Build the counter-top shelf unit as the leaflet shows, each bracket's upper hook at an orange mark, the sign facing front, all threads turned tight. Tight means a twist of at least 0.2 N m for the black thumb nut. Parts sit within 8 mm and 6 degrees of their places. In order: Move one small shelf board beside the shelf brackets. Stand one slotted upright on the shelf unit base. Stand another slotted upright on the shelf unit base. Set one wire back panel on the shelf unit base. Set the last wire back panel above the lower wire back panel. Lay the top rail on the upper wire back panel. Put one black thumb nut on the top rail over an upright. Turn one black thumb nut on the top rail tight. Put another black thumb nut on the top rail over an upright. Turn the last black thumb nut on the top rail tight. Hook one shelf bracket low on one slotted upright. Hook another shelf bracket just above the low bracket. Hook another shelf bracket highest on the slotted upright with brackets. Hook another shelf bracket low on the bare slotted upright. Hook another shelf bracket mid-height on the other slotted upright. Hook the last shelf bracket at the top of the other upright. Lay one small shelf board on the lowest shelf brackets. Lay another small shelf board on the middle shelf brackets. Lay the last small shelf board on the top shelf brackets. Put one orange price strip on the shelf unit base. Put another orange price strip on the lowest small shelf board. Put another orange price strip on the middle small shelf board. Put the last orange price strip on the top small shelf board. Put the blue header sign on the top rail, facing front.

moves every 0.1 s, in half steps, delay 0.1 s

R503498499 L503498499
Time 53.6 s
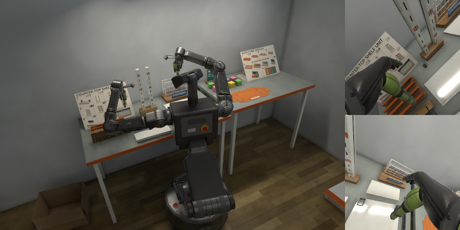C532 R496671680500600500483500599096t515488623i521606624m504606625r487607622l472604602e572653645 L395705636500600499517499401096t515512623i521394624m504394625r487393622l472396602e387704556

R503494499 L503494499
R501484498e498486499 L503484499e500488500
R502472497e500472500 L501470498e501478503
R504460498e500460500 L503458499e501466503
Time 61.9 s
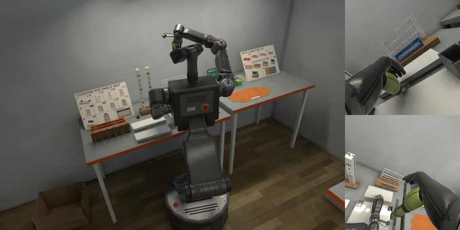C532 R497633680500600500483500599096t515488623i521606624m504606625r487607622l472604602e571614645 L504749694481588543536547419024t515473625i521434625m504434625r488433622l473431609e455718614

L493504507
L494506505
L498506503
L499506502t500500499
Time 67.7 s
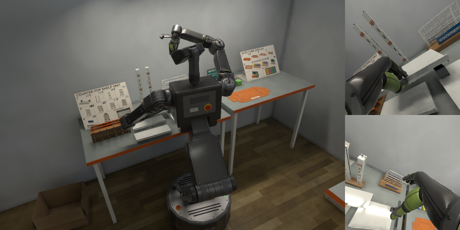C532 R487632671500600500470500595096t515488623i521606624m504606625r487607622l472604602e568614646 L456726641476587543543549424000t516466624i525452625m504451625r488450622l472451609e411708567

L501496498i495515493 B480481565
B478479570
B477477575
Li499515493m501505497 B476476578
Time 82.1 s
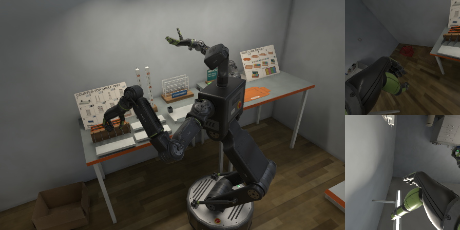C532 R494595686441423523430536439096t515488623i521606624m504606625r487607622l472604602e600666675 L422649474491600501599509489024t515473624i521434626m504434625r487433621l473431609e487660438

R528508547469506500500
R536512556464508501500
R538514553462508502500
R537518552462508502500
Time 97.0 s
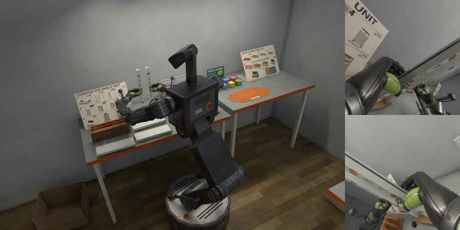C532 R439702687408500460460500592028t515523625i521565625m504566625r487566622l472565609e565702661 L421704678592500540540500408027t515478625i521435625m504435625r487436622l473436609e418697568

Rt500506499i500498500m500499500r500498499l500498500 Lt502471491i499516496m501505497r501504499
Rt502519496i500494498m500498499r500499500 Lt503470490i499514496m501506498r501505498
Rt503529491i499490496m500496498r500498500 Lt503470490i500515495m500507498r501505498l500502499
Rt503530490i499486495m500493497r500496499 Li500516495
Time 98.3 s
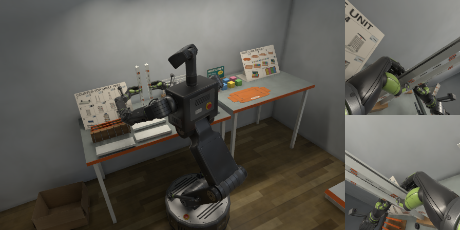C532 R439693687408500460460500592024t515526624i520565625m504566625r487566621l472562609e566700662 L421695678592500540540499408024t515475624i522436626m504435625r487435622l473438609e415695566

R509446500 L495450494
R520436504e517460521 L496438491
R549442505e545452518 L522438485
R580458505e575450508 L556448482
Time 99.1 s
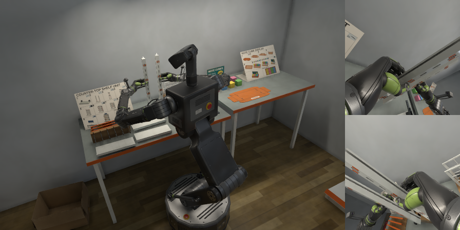C532 R467680690408499460460501592024t515526624i520565625m503565625r488565621l473561609e593682662 L442681673592500540540498408024t515475624i521436626m504435625r487435622l473438609e408692556

R608496502 L604490480500500500500
R608494502 L604492480l500501500
R607496501 L602498481499500498500
R608494502498500501500 L596500482r500503499l500502499
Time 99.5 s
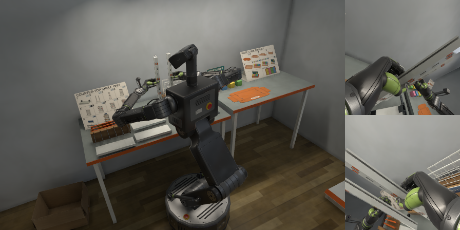C532 R493679692408500460460502592024t515526624i520565625m503565625r488565621l473561609e610667654 L467681669592500540540497408024t516475624i520436626m504436625r488436621l473438609e404685556

R609496504 L574502483
R609496504t501528491r500497499 L552502488500498500500e497442526
R608500502499498498500 L527500491
R608502502
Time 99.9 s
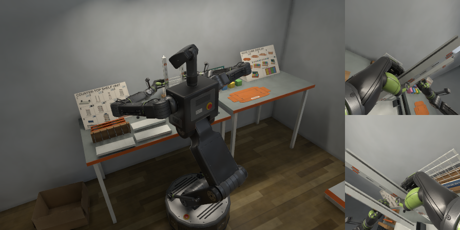C532 R514679693408499460460503592024t515526624i520565625m503565625r487565621l473561609e621655643 L477682667591500541541497409024t516475624i520436626m504436625r488436621l473439609e403673561

R606506503 L498496496
R600506504 Lt502471490l500499500
R582506504e513480476
R561504501500498500500e508492485
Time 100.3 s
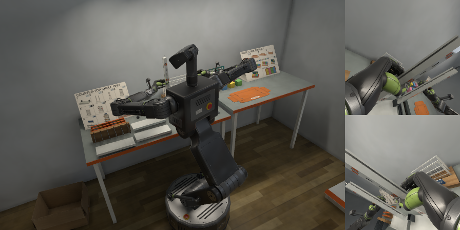C532 R534681694408500460460503591024t514526624i520565625m503565625r487565621l473561609e625647636 L477682667591500541541497409024t516475624i520436626m504436625r488436621l473438609e403673561

R533500499
hold
R499496498500500500500
hold
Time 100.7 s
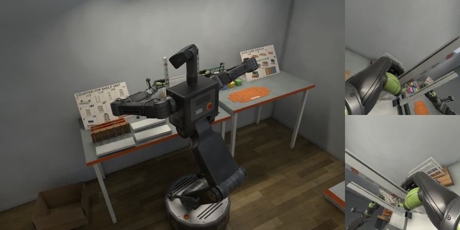C532 R539682695409500459459503591024t514526624i520565625m503565625r487566621l473561609e625646635 L477682667591500541541497409024t516475624i520436626m504436625r488436621l473438609e403673561

hold
hold
E493501
R500496496 E473503
E444507
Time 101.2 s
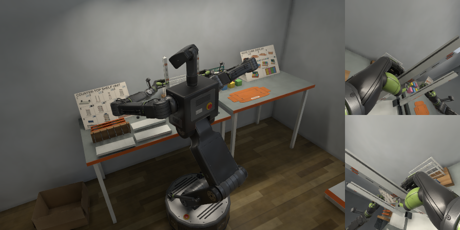C532 R539682695409500459459503591024t514526624i520565625m503565625r487566621l473561609e625646635 L477682667591500541541497409024t516475624i520436626m504436625r488436621l473438609e403673561

Rm501491496l499500500 E411512
Lt501472491r500502499 E382516
E361518
E351519
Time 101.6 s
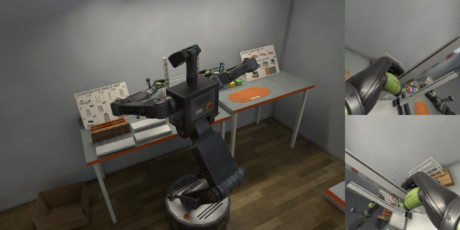C532 R539682695409500459459503591024t514526624i520565625m504565625r487566621l472561609e625646635 L477682667591500541541497409024t515475624i520436626m504436625r487436621l473438609e403673561

E352519
E364518
E386515
E417511
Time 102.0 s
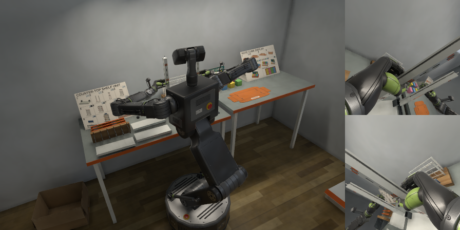C532 R539682695409500459459503591024t514526624i520565625m504565625r487566621l472561609e625646635 L477682667591500541541497409024t514475624i520436626m504435625r487435621l473438609e403673561

E451506
hold
hold
Lt503471491i501518494m500506498r500502500
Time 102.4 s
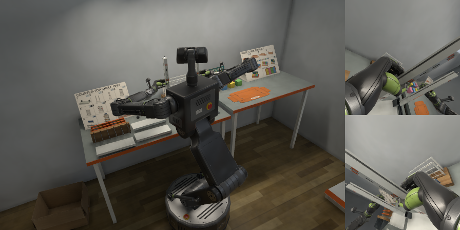C532 R539682695409500459459503591024t514526624i520565625m504565625r487566621l472561609e625646635 L477682667591500541541497409024t514475624i520436626m504435625r487435621l473438609e403673561

hold
hold
hold
R496500501506500499500 L506508499500504502500t505471490i498516494r500505499
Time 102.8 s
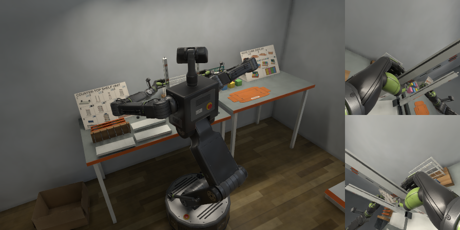C532 R539682695409500459459503591024t514526624i520565625m504565625r487566621l472561609e625646635 L477682667591500541541497409024t514475625i522437626m504435626r487434622l473438609e403673561

R492506503510500501500 L508520501500508502500
R494504503508500501500 L506518499
hold
L499494496
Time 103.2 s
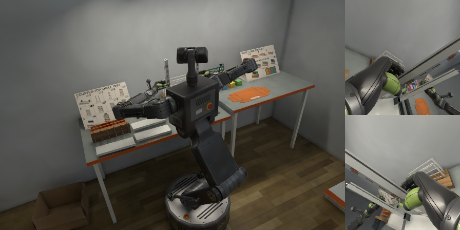C532 R538684696409502459459499591024t514526624i520565625m504565625r487566621l472561609e625648637 L478685667593501537537497407024t515475624i521436626m503435626r487435622l473438609e405680561

Li500518493
hold
hold
hold
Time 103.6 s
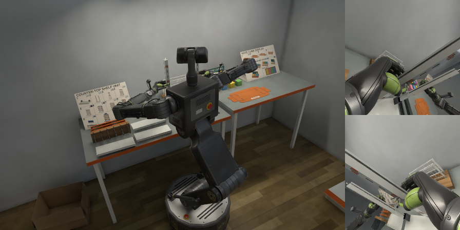C532 R538683696409502459459499591024t514526624i520565625m504565625r487566621l472561609e625648636 L478685667593501537537497407024t515475624i522436625m503435626r487435622l473438609e405680561

L499496496502500500500
R499498496 L497498496
R499502496 L496504499
R501506496 L496508501
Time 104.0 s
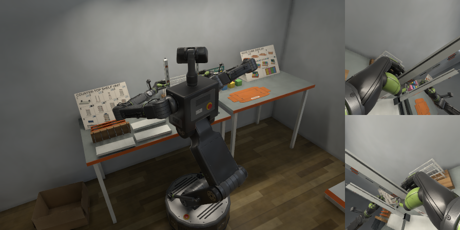C532 R538684696409502459459499591024t514526624i520565625m504565625r487566621l472561609e625648637 L478686668593501538538498407024t515475624i522436625m503435626r487435622l473438609e405682560

R501508496 L496506501500500500500
R499508496 L496506499
R499506496 L496506499
R499506496 L499508496
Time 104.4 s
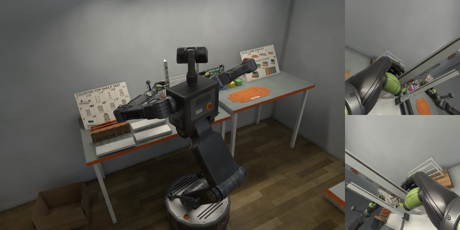C532 R538687696409502459459499591024t514526624i520565625m504565625r487566621l472561609e624649638 L477688668593501538538498407024t515475624i522436625m503435626r487435622l473438609e407686560

R499506496 L499506496
R499506496l501499500 L501510496
R499508496 L499514496
R500494498 L498496498500500500500
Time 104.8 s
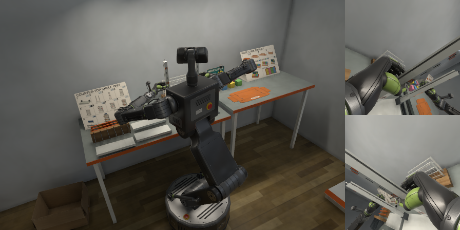C532 R538688695409502459459499591024t514526624i520565625m504565625r487566621l472561609e624650638 L477689668593500538538498407024t517475624i523436625m504435626r487435622l473438609e408689559

hold
hold
hold
hold
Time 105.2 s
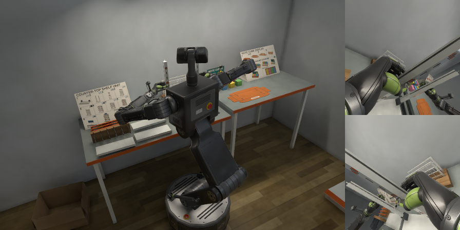C532 R538688696409502459459499591024t514526624i520565625m504565625r487565621l472561609e624650638 L477689668593500538538498407024t516475624i523436625m503435626r487435622l473438609e407688559

hold
R499496496 Li497518493r501505498
R499500496
R499506496
R499508496
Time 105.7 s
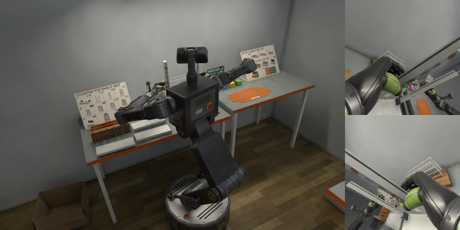C532 R538689695409502459459499591024t514526624i520565625m504565625r487565621l472561609e624650638 L477688668593500538538498407024t516475624i521436625m503435626r487435622l473438609e407688559

R499508496
R500506498t503528491 L499498496498500500500
R500506498
R499508496
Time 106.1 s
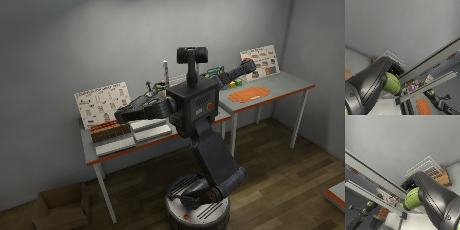C532 R538691696409502459459499591024t514526624i520565625m504565625r487565621l472561609e623651639 L477688668593501538538498407024t516475624i521436625m503435626r487435622l473438609e407687560

R497508496
R499508496
R499506496
R499506496
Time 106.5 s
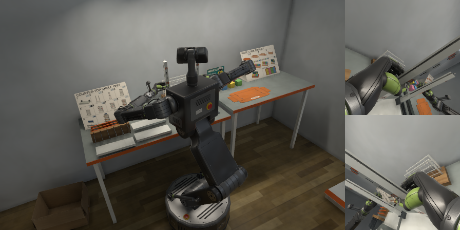C532 R538694695409502459459499591024t514526625i520565625m504565625r487565621l472561609e623652640 L477688668593501538538498407024t516475624i521436625m503435626r487435622l473438609e407687559

R500508498
R500508498
R499506496
R499506496
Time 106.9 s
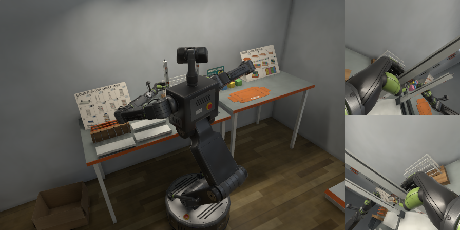C532 R538697696409502459459499591024t514526625i520565625m504565625r487565621l472561609e622653641 L477688668593501538538498407024t516475624i521436625m503435626r487435622l473438609e407687559

R499504496 Lt502472490r501504499
R499500496
hold
hold
hold
